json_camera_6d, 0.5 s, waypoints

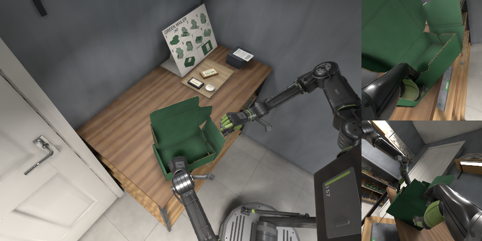R 193 61 950, -70 63 34, -58 -22 -79, 32, tips 15 15 124, 15 79 125, 6 43 74, -10 40 67, -21 39 60. L 6 226 905, -2 53 85, 13 84 -52, 0, tips 17 -41 123, 21 -54 126, 4 -50 123, -12 -46 120, -28 -51 109. Base. Camera 1770, 0 -58 -82
{"right": {"position": [0.193, 0.061, 0.950], "rotation": [0.420, 0.746, -0.517, -0.578, -0.220, -0.786], "gripper": 0.032, "thumb": [0.015, 0.015, 0.124], "index": [0.015, 0.079, 0.125], "middle": [0.006, 0.043, 0.074], "ring": [-0.010, 0.040, 0.067], "little": [-0.021, 0.039, 0.060]}, "left": {"position": [0.006, 0.226, 0.905], "rotation": [0.992, -0.095, 0.088, 0.127, 0.842, -0.525], "gripper": 0.000, "thumb": [0.017, -0.041, 0.123], "index": [0.021, -0.054, 0.126], "middle": [0.004, -0.050, 0.123], "ring": [-0.012, -0.046, 0.120], "little": [-0.028, -0.051, 0.109]}, "base": [0.000, 0.000, 0.000]}

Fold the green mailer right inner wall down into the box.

{"right": {"position": [0.169, 0.064, 0.943], "rotation": [0.417, 0.747, -0.518, -0.580, -0.221, -0.784], "gripper": 0.033, "thumb": [0.015, 0.015, 0.124], "index": [0.015, 0.081, 0.125], "middle": [0.006, 0.044, 0.074], "ring": [-0.010, 0.040, 0.066], "little": [-0.021, 0.039, 0.060]}, "left": {"position": [0.007, 0.236, 0.917], "rotation": [0.992, -0.097, 0.082, 0.126, 0.833, -0.538], "gripper": 0.000, "thumb": [0.021, -0.078, 0.101], "index": [0.019, -0.031, 0.114], "middle": [0.005, -0.043, 0.120], "ring": [-0.012, -0.043, 0.119], "little": [-0.028, -0.051, 0.109]}, "base": [0.000, 0.000, 0.000]}
